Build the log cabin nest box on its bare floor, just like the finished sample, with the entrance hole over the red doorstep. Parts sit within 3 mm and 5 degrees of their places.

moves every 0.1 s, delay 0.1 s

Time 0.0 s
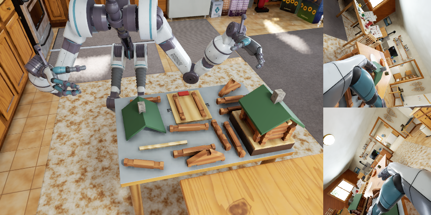C544 R410642443600503505505505400119t521486652i530630654m506630655e326727537 L601635477449499414417472549119t521513652i530370654m506370654e555728572

hold
B495500500
B482500500
B466500500
B455500500
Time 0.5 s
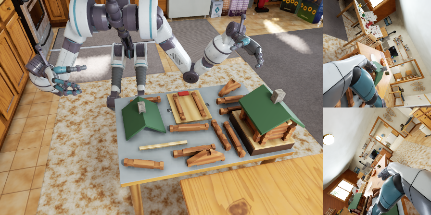C544 R410643447600503505505505400119t521486652i530630654m506630655e326727540 L601635481449499414418472549119t521513652i530370654m506370654e555728575

B453500500
B459500500
B474500500
hold
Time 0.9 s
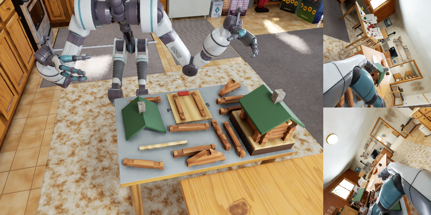C544 R411641468600503505505504400119t521486652i530630654m506630655e327727559 L602634502449498414417472549119t521514652i530370654m506370654e555728594

hold
B500500500
R500498500e496496501 L500498500e501497504
R500490505e489488502 L500491505e503492510
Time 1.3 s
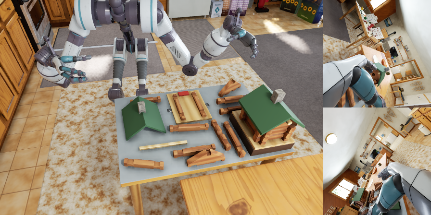C544 R411642468600503505505505400119t521486652i530630654m506630655e326727562 L602635502449499414418472549119t521514652i530370654m506370654e556727597

R500485503e485480503 L500486503e504485513
R500483498e486474503 L500483499500500500500e504480513
R500478498e486471502 L500478499e505476512
R500473501e487469499 L500473501e508474511
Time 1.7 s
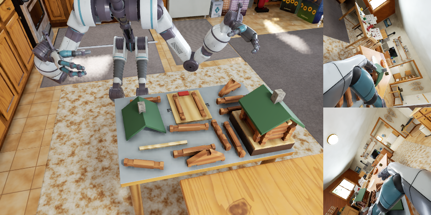C544 R411635468600503505505505400119t521486652i530630654m506630655e321719563 L602628503449499414418472549119t521514652i530370654m506370654e557722602

R499473501e489471499 L500474501e507475508
R499478500e492474501 L500478500e503478506
R500481499499500500500e494476502 L500480499e502479505
R500480499e494476501 L500479500e502479504
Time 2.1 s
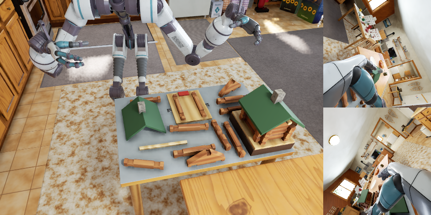C544 R411624469600503505505505400119t521486652i530630654m506630655e317707563 L602617503449499414418472549119t521514652i530370654m506370654e560711605

R500480500e495476502 L501480501e501480504
R500479501e495476502 L501480500e500480504
R500479501e495475502 L500479500e501479503
R500477500e494474501 L500477500499500500500e502478503
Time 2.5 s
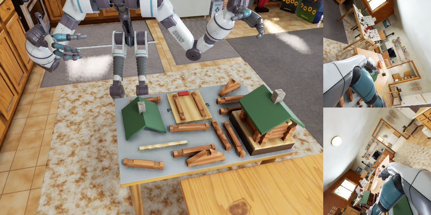C544 R411614469600503505505504400119t521486652i530630654m506630655e314696563 L602608503449498414418472549119t521514652i530370654m506370654e561701607

R500478500e494474501 L500478500e501479504
R500480500e495475502 L500480500e501479503
R500480500e496476503 L500480500e501479502
R500479500e495474503 L500479500e501478503
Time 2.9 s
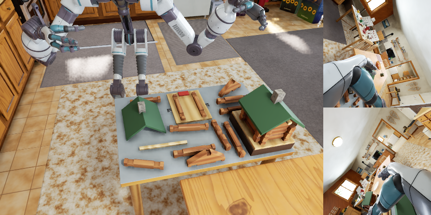C544 R411605469600503505505504400119t521486652i530630654m506630655e312685564 L602598503449498414418472550119t521514652i530370654m506370654e562692608

R500480500e495473504 L500480500e501478504
R500482500e495473505 L500481500e500479504
R500486499e495475508 L500485500501500500500e497481505
R500492499501500500500e496480509 L500492499e495485506
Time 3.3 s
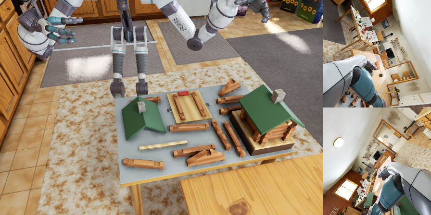C544 R411596469600503505505504400119t521486652i530630654m506630655e309670566 L602589503449498414418472549119t521514652i530370654m506370654e562680610

R500499499e496489507 Le497492506
hold
R500500500 L500500500
hold
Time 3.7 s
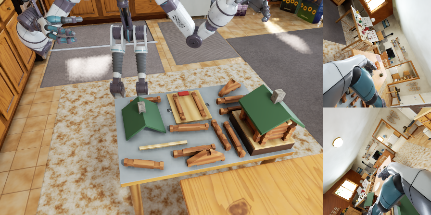C544 R411596468600503505505505400119t521486652i530630654m506630655e308668568 L602589503449499414418472549119t521514652i530370654m506370654e561678612

hold
hold
B500502500
B500505500
B500509500
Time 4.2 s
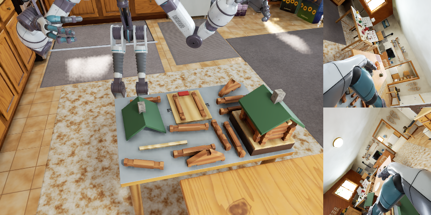C544 R411596468600503505505505400119t521486652i530630654m506630655e309667568 L602589503449499414418472549119t521514652i530370654m506370654e561678612

B500513500
B500517500
B500520500
B500523500
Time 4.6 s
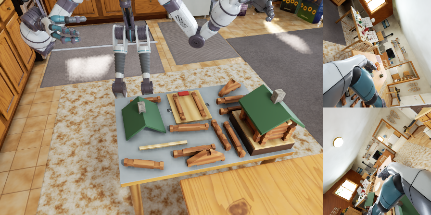C544 R416596468600503505505505400119t521486652i530630654m506630655e314667568 L607589502449499414418472549119t521514652i530370654m506370654e566678612

B500526500
B500529500
B500531501
B500533501
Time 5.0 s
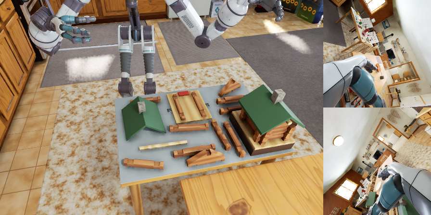C544 R427596468600503505505505400119t521486652i530630654m506630655e325667568 L618589502449499414418472549119t521514652i530370654m506370654e578678611

B500535500
B500537500
B500538500
B500538500
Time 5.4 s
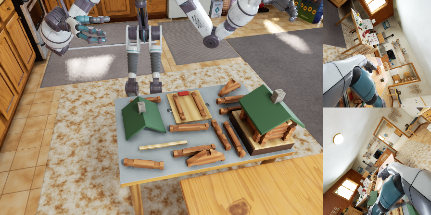C544 R443596467600503505505505400119t521486652i530630654m506630655e340667567 L634589502449499414417472549119t521514652i530370654m506370654e593678611

B500538500
B500538501
B500537501
B500536500
